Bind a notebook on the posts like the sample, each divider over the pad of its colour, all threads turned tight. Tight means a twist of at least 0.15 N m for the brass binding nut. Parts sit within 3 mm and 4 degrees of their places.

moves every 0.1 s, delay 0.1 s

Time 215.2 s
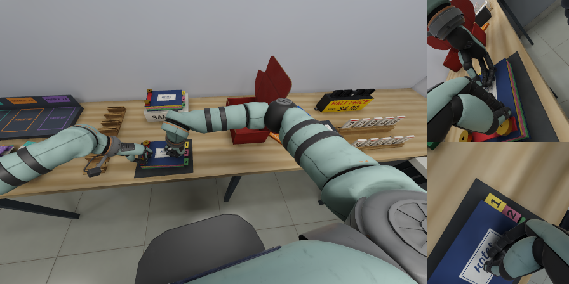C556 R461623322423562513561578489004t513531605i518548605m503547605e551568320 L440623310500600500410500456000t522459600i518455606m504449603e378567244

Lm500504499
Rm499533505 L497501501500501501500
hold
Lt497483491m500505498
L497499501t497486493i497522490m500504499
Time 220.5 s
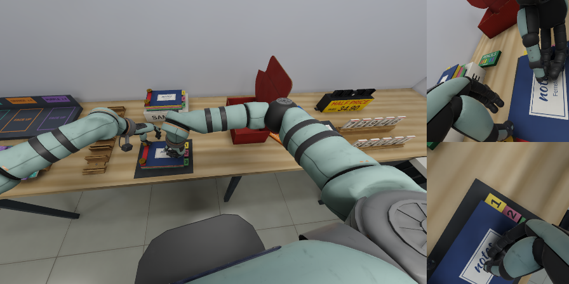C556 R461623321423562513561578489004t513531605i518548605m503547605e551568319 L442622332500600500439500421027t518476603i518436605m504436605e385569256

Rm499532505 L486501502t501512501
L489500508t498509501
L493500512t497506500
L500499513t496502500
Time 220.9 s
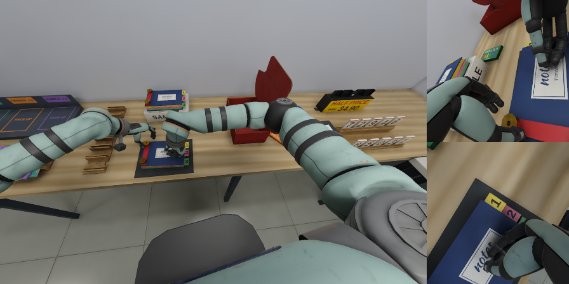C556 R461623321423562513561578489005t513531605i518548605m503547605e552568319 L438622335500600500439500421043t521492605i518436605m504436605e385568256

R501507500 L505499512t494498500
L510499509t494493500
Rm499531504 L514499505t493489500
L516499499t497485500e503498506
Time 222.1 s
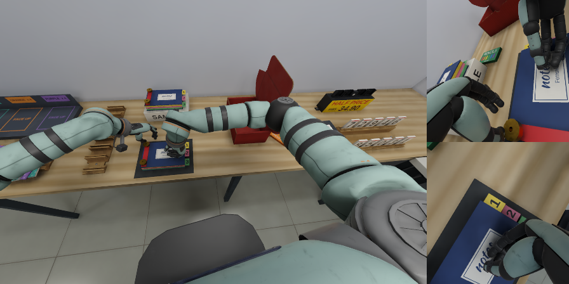C556 R462622320423563513562578489005t513531605i518548605m503549606e552567319 L439622333499600500438500421023t505472601i518436605m504436605e385566255

Rm500527503 Lt525511502
Lt525513501
Rm501526504 Lt525514501
L505503496t524513500
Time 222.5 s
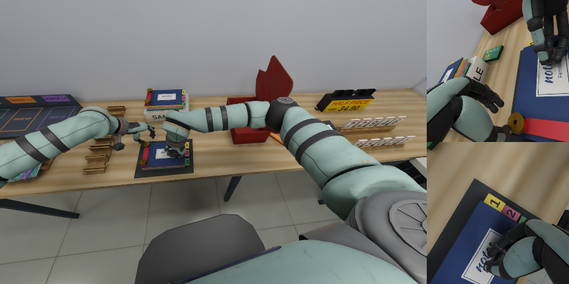C556 R462622321423563513562578489006t513531605i518548605m503549605e552567319 L438621333499600500438500421035t516484604i518436605m504436605e384566255

Rm501525504 Lt515505500i500501500
L500506495t493502501
Rm500524504 L497501490t485491500i500505499m500503499
L496499489500488500500t486480497i500511498m500506499
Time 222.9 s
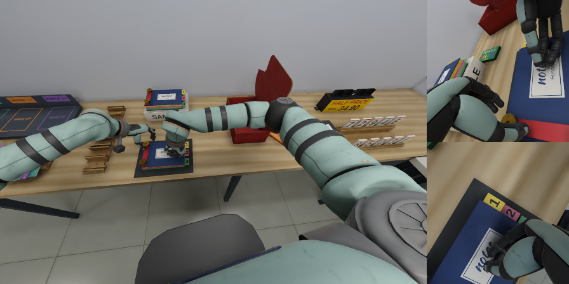C556 R462622321423562513561578489005t513531605i518548605m503549605e552567319 L438622330500600500439499421036t522486604i518438605m504436605e383566253

L498500494500470500500t491499500i500502500m500502500
Rm500524505 L501500499500460500500t496501501i500500501
Rm500523505 L502499502500457500500t497506502i500497501m500500501
L501499502500456500500
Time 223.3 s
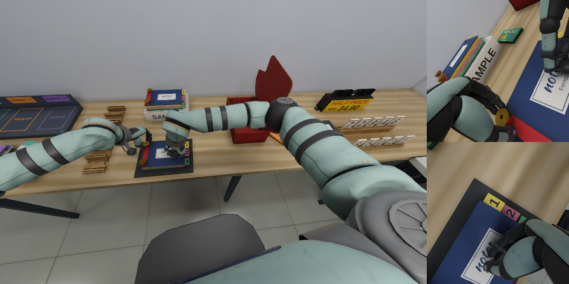C556 R462622321423562513561578489005t513531605i518548605m503549606e552567320 L438622329500600499497499400029t513482605i518440605m504439605e384569253

L500499501500456500500t499500500i500501500m500500501
Rm501522505 L500499501500467501500t500494500i500506500m500505500
R499507502 L501499501500486501500t500493500
Li500506500m500506500
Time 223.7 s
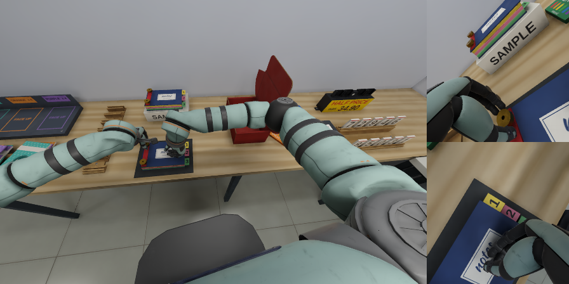C556 R462622321423562513561578489005t513531605i518548605m503548606e551567319 L438622329500600500534500406022t513478605i518444606m504443605e389574258

R499507502 Lt500499500i500501500m500505500
Rm500522505 L500500500500514500500m500505500
Rm500521504 L500501500499536500500t501493498i500506498m500502499
L500501499499550500500t502483495i499512496m500504498
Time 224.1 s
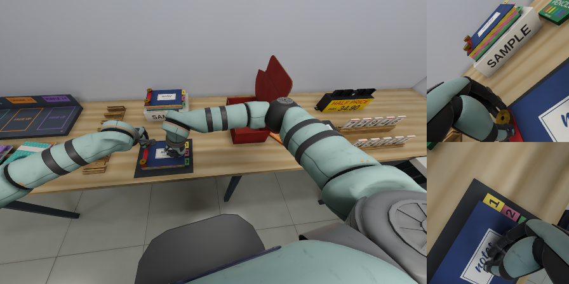C556 R462622321423562513561578489005t513531605i518548605m503548606e551567319 L438622329499600499509499400019t513477605i518444606m503446606e386572255

L500500499499554499500t502474490i499518493m500507496
L500499499500554499500t502474489i499519493m501509496
Rm500521505 L500499500500553499500t502475490
L500499501500552499500
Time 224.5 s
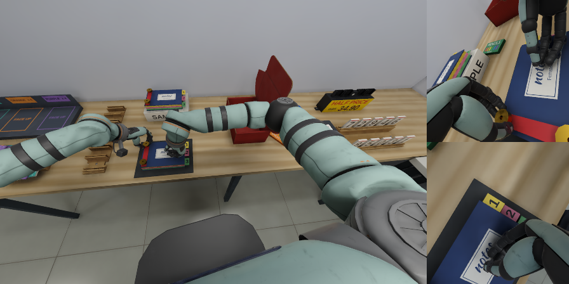C556 R462622321423563513562578489005t513531605i518548605m503548606e552567319 L438622329498600499433498426016t512474604i519446605m503445605e382565253

L500499501500553498500
Rm500521504 L501499501500554499500
L501499501500555499500
L501498501500555500500
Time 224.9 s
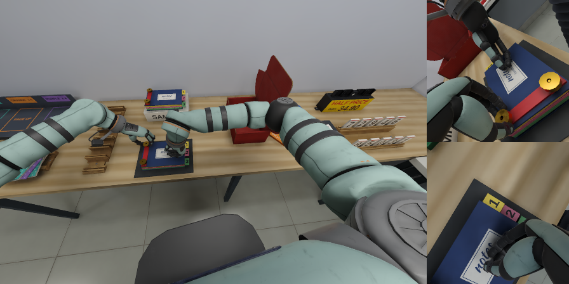C556 R462622321423563513562578489005t513531605i518548605m503548606e552567319 L437622329500600500400500498016t512475604i519447605m504446605e391568264

Rm500521504 L502498500500555500500
L502498500500543500500t502486496i499509497m500504498
L502498500500520501500t500499500i500499500m500499500
L501499500499492502500t499500500m500498500
